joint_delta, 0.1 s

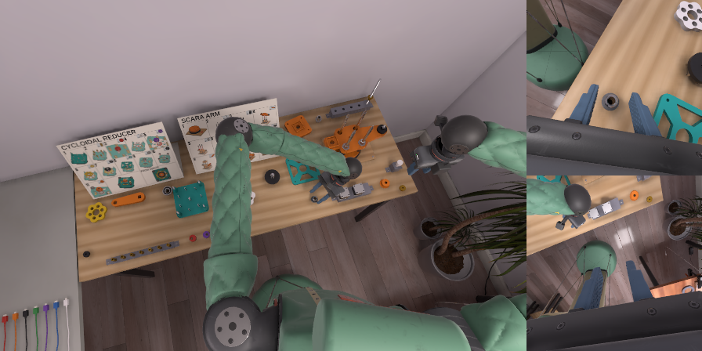R joints 136 59 -118 134 115 -84 56, 527 -242 521, -1 0 -100, 21 -98 0, 35. L joints 84 11 -119 98 -80 93 31, 563 -19 73, -35 51 -79, 82 57 0, 46. Torso joints 791. Base. Camera 170 178 1329, 35 3 -94, 8 -100 0

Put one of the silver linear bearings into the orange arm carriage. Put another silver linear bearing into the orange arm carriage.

R500501500500500500499500 L494497497492496498497500 B500500500
